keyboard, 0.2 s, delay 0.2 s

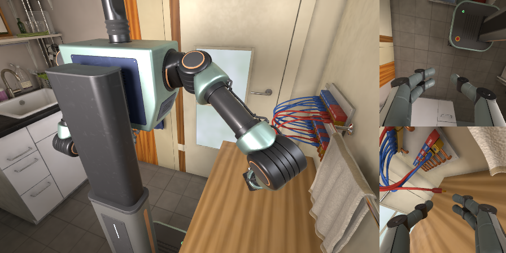R 408 617 659, 74 32 59, 29 64 -71, 36, tips 0 -27 146, 12 26 147, -12 26 147. L -374 686 934, 0 100 0, -26 0 -97, 29, tips 0 24 146, 12 -23 147, -12 -23 146. Base. Camera 1523, -1 51 86, 100 2 0

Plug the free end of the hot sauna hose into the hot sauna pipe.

R> d1 r1 w2 i10 e5 j7 L> x1
